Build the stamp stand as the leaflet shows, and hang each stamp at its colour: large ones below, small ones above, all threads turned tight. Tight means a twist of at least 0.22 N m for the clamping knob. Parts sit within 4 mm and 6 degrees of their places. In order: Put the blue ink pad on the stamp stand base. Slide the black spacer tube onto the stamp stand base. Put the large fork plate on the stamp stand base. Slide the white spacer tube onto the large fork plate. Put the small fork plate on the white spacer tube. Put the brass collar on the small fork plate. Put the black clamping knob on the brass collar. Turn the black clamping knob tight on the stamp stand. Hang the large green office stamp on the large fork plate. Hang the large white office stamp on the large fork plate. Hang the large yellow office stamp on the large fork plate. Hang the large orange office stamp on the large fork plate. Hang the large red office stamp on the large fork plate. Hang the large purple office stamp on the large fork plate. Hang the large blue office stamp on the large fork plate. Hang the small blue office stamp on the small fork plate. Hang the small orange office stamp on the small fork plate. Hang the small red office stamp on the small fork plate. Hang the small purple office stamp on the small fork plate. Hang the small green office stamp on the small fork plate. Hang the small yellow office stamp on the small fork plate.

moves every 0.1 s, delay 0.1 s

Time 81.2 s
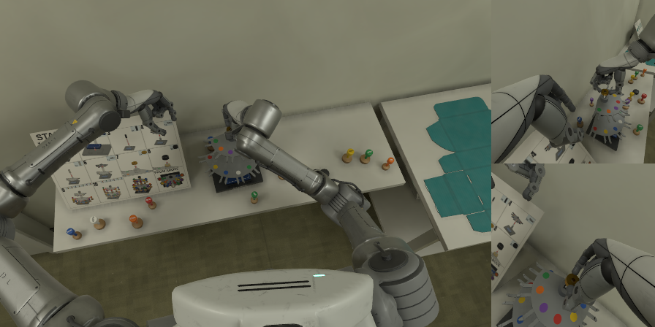C564 R487729392486599497459497591012t517531622i518570624m507548570r489546561e567728330 L444707385540589480456500410021t514475634i516423635m507453580r489456571e369666295

hold
R501504499
R501509499t500503499i500496498
R501512499t500501500i500499500
R501510499t500499500i500501500
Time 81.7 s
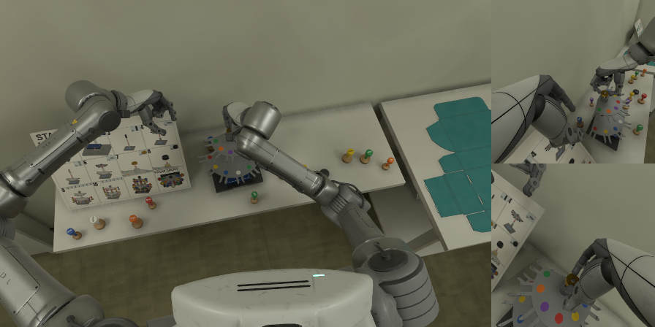C564 R487732392486599497459497591012t517531622i518570623m507548570r489546561e568730328 L444707385540589480456500410021t514475634i516423635m507453580r489456571e369666295

R501506499
Rt500499500i500501500
Rt500499500i500501500
R501498499t500497500i500503500
R502492500t499495500i499505500m500499503r500499503
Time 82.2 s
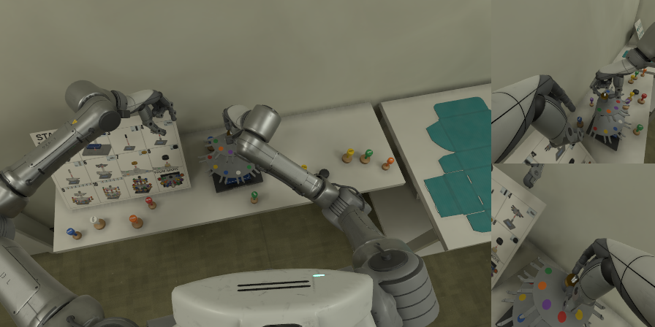C564 R487734392486599497459497591015t516529622i518572624m507548570r489546561e568730328 L444707385540589480456500410021t514475634i516423635m507453580r489456571e369666295

R506486500m500499506r500499506
R518486503m500499508r500499506
R531491507m500500506r500499506
R539496509t500499500m500500504r500499504
R539499508m500500502
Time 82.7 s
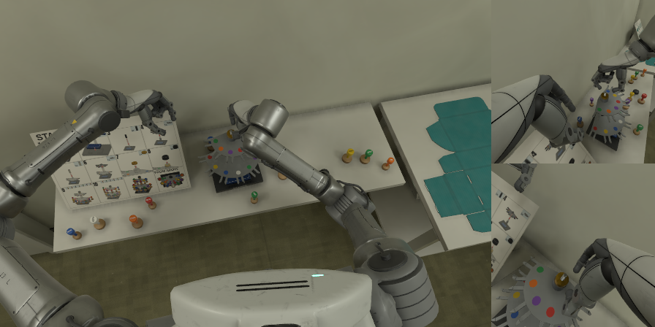C564 R495729394486599497459497591021t515525622i517577624m507547578r489544569e575729329 L444707385540589480456500410021t514475634i516423635m507453580r489456571e369666295

R531499506m500500502r500500502
R521499504r500500501
R510499502
hold
R500499499
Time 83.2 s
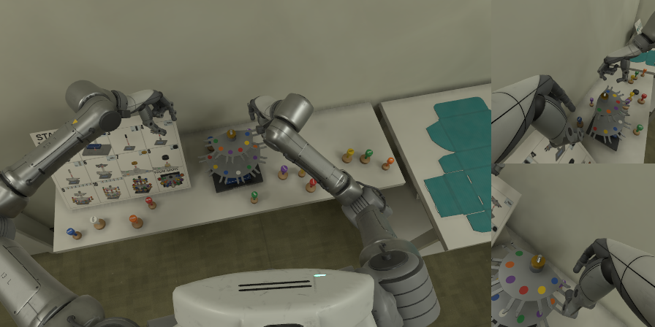C564 R507729397486599497459497591022t515524622i517577624m507547580r489543571e581728327 L444707385540589480456500410021t514475634i516423635m507453580r489456571e369666295

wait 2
Rt499498503i499504504
Rt497489509i498515510
Rt495476512i499527511
Rt495472508i501528506
Rt496477502i501517501
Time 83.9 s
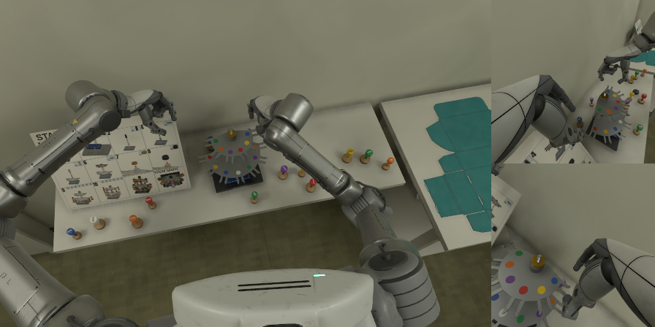C564 R507730397486599497459497591049t512508634i515599635m507547580r489543571e581728327 L444707385540589480456500410021t514475634i516423635m507453580r489456571e369666295

Ri501508499
Rt499494499
hold
R502499499t500503500i500499500
R511498501500499499500t501507501i500496501
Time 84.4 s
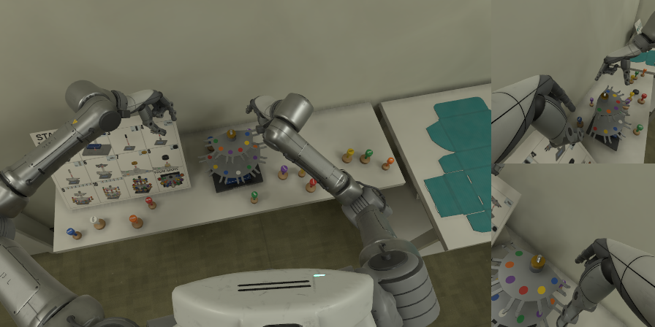C564 R507729397486599497459497591072t509491633i516611635m507547580r489543571e581728327 L444707385540589480456500410021t514475634i516423635m507453580r489456571e369666295

R522498502501498499500t502509501i500493501e518494500
R536504501501497498500t502510500i500493500
R546514497501497498500t502510500i500495499
R550526492501497497500t502510500i500497498
R548534487501496497500t502510500i500496499
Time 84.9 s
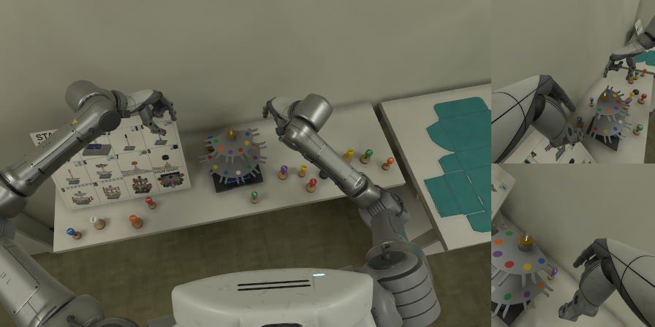C564 R527737396490600498454497589049t511507634i517598636m507547580r489543571e596728320 L444707385540589480456500410021t514475634i516423635m507453580r489456571e369666295

R545538485501496497500t502510500i500493500
R545539485500497497500t502510500i500490500
R545539485500497497500t501503500i500489500
R544539485501496497500t500502500i499490500
R545540485501496497500t500501500i500496500
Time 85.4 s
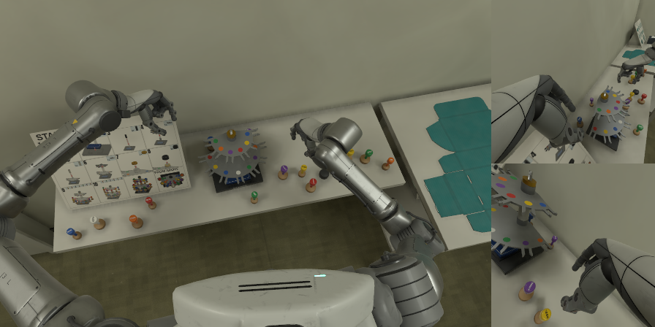C564 R548755389495600499449499586034t513516634i516585636m507547580r489543571e614730301 L444707385540589480456500410021t514475634i516423635m507453580r489456571e369666295

R545539485501497498500t500501500i500496500
R542537485501497498500t500501500
R538533486501497497500t500502500
R529526489t500501500i500497500
R520517493501499499500t500506499i500493499m500500497r500500498
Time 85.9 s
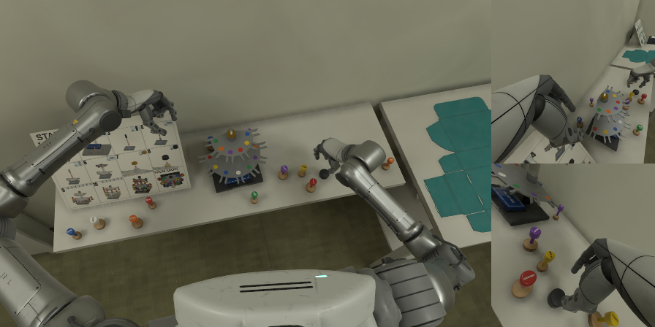C564 R568773383499600500444500583030t513518634i516581636m507547580r489543571e625727285 L444707385540589480456500410021t514475634i516423635m507453580r489456571e369666295

R510508496t500502500i500500499m499500500r500500501
Ri500502500r500500501
Rm500500502r500500501
hold
hold
hold
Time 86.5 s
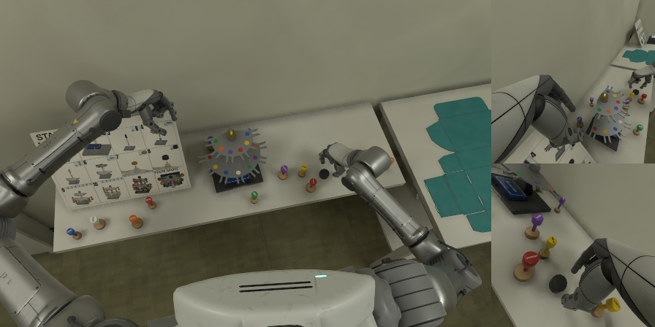C564 R571775382499600500444499583028t514520634i516581636m507547580r489543571e626727283 L444707385540589480456499410021t514475634i516423635m507453580r489456571e369666295

hold
R499499499
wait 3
R497505496500500499500
R494512493t501502500i500498500
R493515492499500499500t501506500i500495500
R493513493t502509500i500491500
R496508496t502511500i500489500
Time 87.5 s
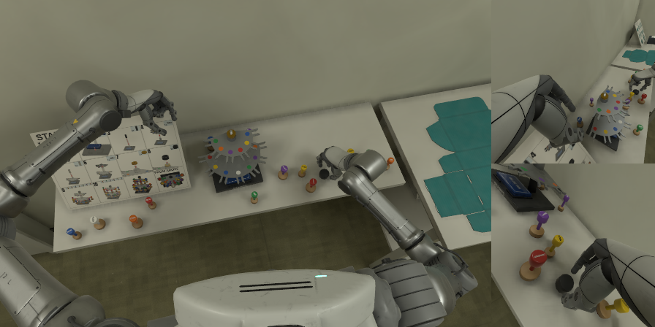C564 R568780380500600499444501583023t514524634i517578636m507547580r489543571e623730282 L444707385540589480456499410021t514475634i516423635m507453580r489456571e369666295

Rt502510500i500489500
Rt500504499i501495499m500500499r500500499
Rt501510497i502489496m500500496r500500497
Rt501515495i503484494
Rt501516495m500500496r500500497
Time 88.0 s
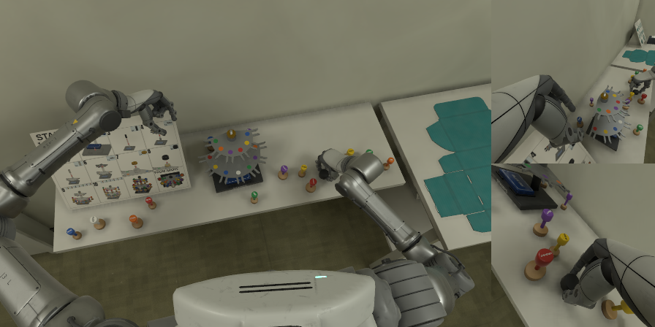C564 R568781380500600500444501583017t515527634i517574635m507547578r489543570e623730282 L444707385540589480456500410021t514475634i516423635m507453580r489456571e369666295

Rt501518495i501483495m500500497r500500497
R500498499t501518496i501483496m500500497r500500497
R499489499501499500500t501518496m500500497r500500497
R495478500501497500500t501517496m500500497r500501497
R485467502500491500500t501517495m500500497r500501497e506490520
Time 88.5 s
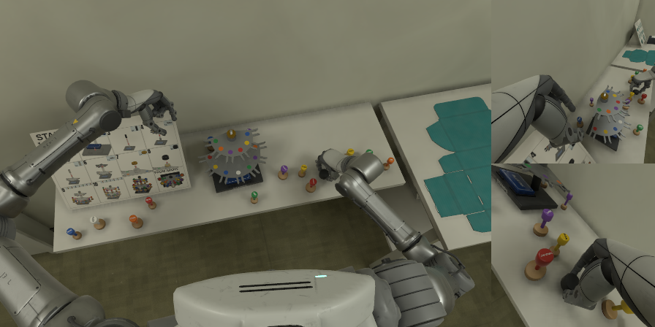C564 R567779380500600500443500582016t515528634i516574635m507547573r489544565e624729282 L444707385540589480456499410021t514475634i516423635m507453580r489456571e369666295

R474459504500484500500t501517496i503482495m500500497r500501497
R465453505500479500500t501517496m500500497r500501497
R461451506499477500500t501517496m500501497
R460450506499477500500t501517495r500501499
R460450505499476501500t501517495m500501499r500502499
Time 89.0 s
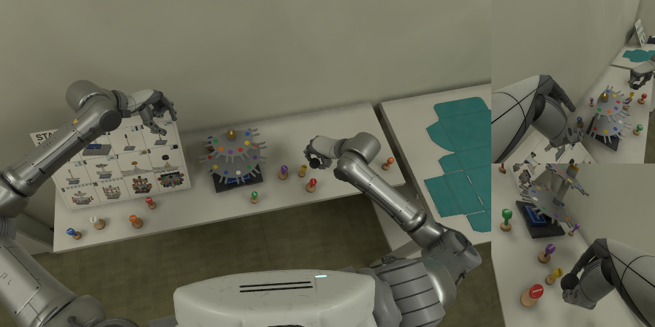C564 R552758382501600500421501561016t515528634i516573635m507548568r489545561e626719302 L444707385540589480456499410021t514475634i516423635m507453580r489456571e369666295

R459449505500476501500t501517495
R458450506500475501500t501517496e480477553
R455454506499474501500t501517496e471479554
R451459507499472500500t501517496e463479555
R447467507499471500500t501517495
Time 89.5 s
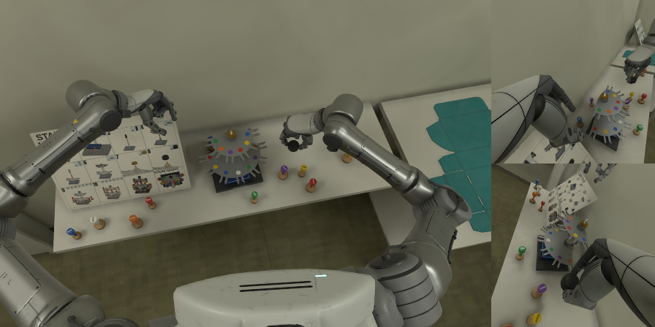C564 R529733386501600500401501517017t515528634i516573635m507548568r489547560e616707328 L444707385540589480456499410021t514475634i516423635m507453580r489456571e369666295

R444473507499470501500t501517495
R442481507499470501500t501517495
R442486508500470501500t500517496
R444490507500470501500t500517496
R448492506500473501500t500517496
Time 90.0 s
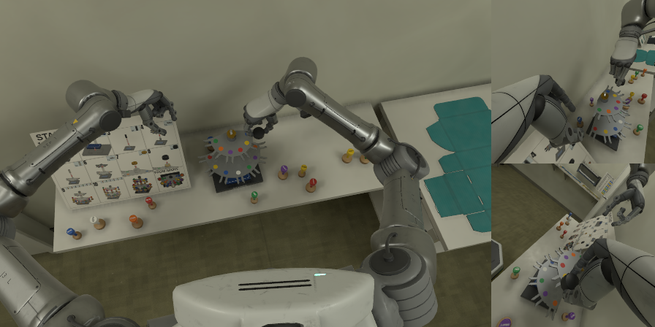C564 R500724390501600499407500464017t515528634i516573635m507548568r489547560e587698350 L444707385540589480456499410021t514475634i516423635m507453580r489456571e369666295

R460494504501479500500t500517495
R473495503501486500500t500517495
R488497501501493500500t500517495
R497498499t500517496
R501499499t500517496
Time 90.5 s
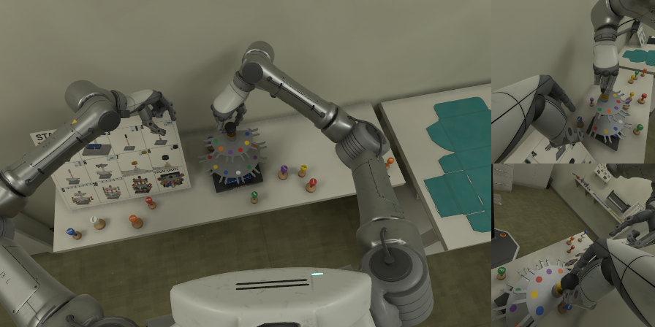C564 R487723392501600500417501444017t515528634i516573635m507548568r489547560e572692356 L444707385540589480456500410021t514475634i516423635m507453580r489456571e369665295

Rt500517496
Rt500517496
Rt500517495
R501499499t500517495
R502500499t500517495
Rt500517496
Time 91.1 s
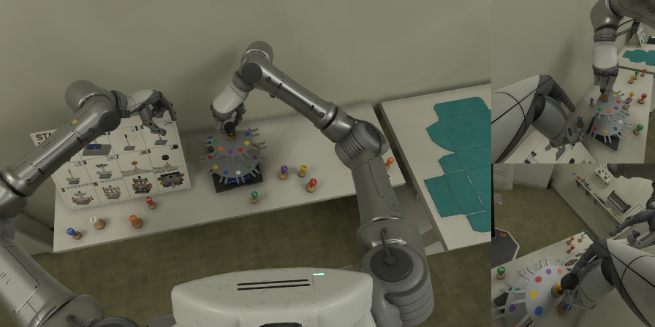C564 R487723392501600500417501444017t515528634i516573635m507548568r489547560e572692356 L444707385540589480456500410021t514475634i516423635m507453580r489456571e369666295

Rt500517496
Rt500517496
Rt500517495
R501499499t500517495
R502500499t500517495
R502501499t499517496
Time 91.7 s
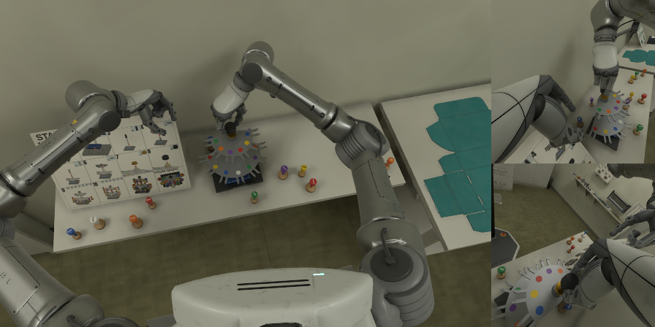C564 R487723392501600500417501444017t515528634i516573635m507548568r489547560e572693356 L444707385540589480456500410021t514475634i516423635m507453580r489456571e369666295

R501502499t499517496
R501502499t499517496
Rt499517495
R501500499t499517495
Rt499517495
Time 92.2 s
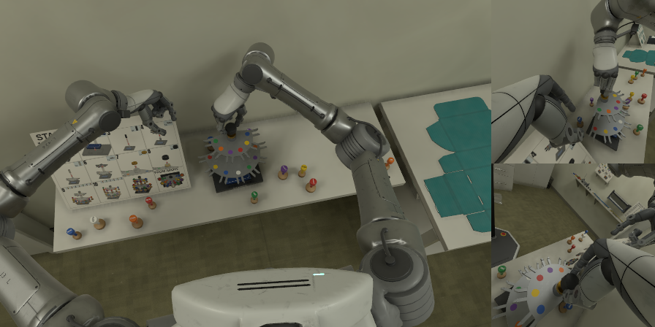C564 R487724392501600500417501444017t515528634i516573635m507548568r489547560e572693356 L444707385540589480456500410021t514475634i516423635m507453580r489456571e369666295

Rt499517496
R501501499t499520495i503479494 L503504496500497500500t501497500i500503500
R501505499t499521494i503478493 L506514492500492499500t501496500i500505500
R501507498500500499500t499521494 L510528485499485498500t501496500
Rt500521494i504478493 L514542479499477497500t501496500i500505500
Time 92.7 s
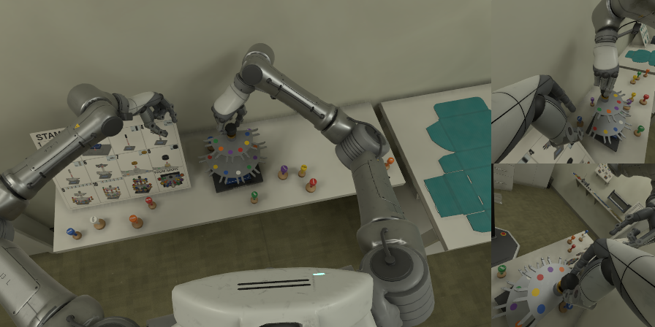C564 R488726392501600500417501444017t515528634i516573635m507548568r489547560e572694355 L445711383542589483463500407017t515472634i516426635m507453580r489456571e367669292

R500500499500512500500t499521494 L519551474500472496500i500505500
R501499500500533502500t499521494 L522555471500471494500t500497500i500505500e509577469
R502499499501549502500t499521494e528528480 L524556470501470494500t500497500i500505500e521591465
R502499499501555501500t499522494 L524556470501468495500t500497500i500505500
R501499499500557501500t499522494 L524556471502468495500t501497500i501505500
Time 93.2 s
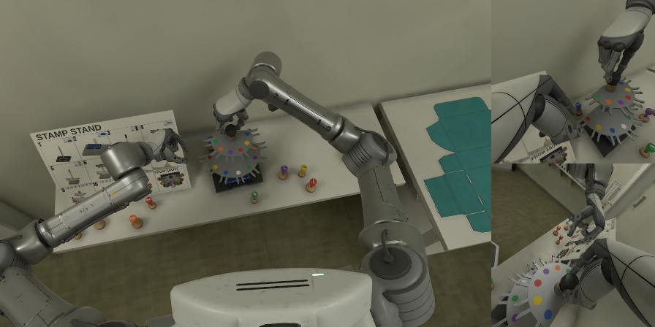C564 R487726392501600500401501489017t515528634i518573635m507548568r489547560e581703349 L455737371552585505510500401009t516468634i517433636m507453580r489456571e373705275

R501499499500557501500t499522494e500531480 L523557471502468495500t501497500i501505500
R501499499501557501500t500522494 L523557472502468496500t501496500i501505500
R500499499501557500500t500521494 L523555476503468496500i500505500e571565456
R500499499501557499500t500522494 L524547485503469497500t500496500i500505500
R500499499501557499500t500522494 L524537498503469497500t500497501i500505500
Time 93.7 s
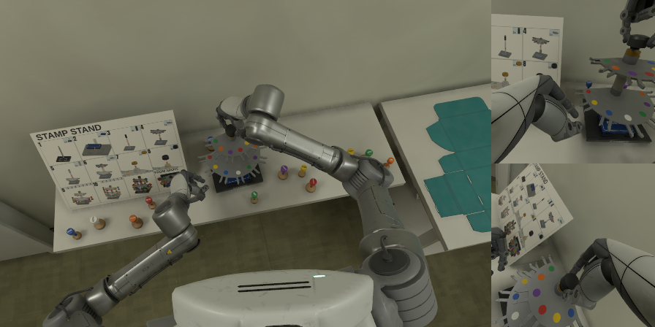C564 R487726392499600499437501577017t515528634i518573635m507548568r489547560e574717341 L466764360548580537561500421000t516463634i517441636m507453580r489456571e404741253

R500499499501544499500t500511497i501489497 L521525508503472498500t501496500
R500499499501521499500t500501500i500500501 L516515512503479499500t501496500e552515507
R500499499501499499500t500499500i500501500 L511511512502487500500t501494500e532506511
R500499499501484499500 L507512511e517502511
R500500499500471499500t500500499i500500499 L505513508500498500500t501495500e509501509
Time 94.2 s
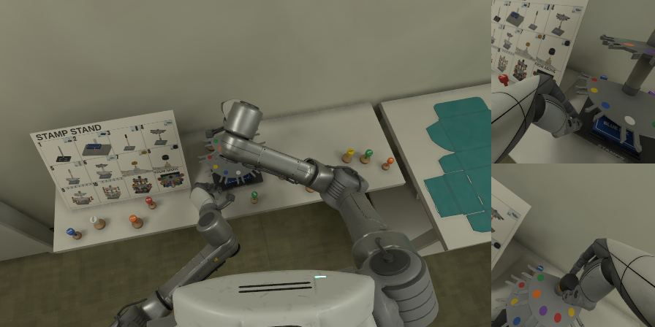C564 R487726392499600500475500597019t514526634i518575636m507548568r489547560e567719339 L474775365534576555585500448000t517459635i518445636m507453580r489456571e428749254

R500499499500457500500t500499500i500501500 L502511505t501495498i501504499m500500499r500500499
R501499499500447501500t499496500i500505500m500500501r500500501 L502508502t501496498i501504499m500500498r500500498
R502498499500444501500t499495500i499506500m500499506r500498505 L501506501
R501498499499443501500t499497500i499504500e521471516 L500506499t501495498i501505498m500500497r500500497
R500497500499443502500t500499500i499501500m500500506r500499506 L499508499t501492498i501508497m500500497
